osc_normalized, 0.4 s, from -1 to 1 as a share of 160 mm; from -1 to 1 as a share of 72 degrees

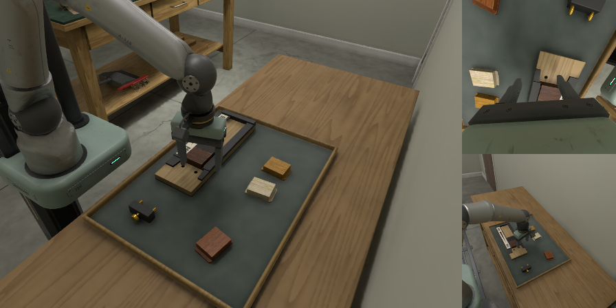R 477 108 71, 0 0 -100, -95 -32 0, 73. Camera 815 -337 578, -38 66 -65, 85 52 3

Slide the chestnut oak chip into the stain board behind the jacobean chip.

[0.395, -0.430, -0.032, -0.001, 0.001, 0.412, -0.33]
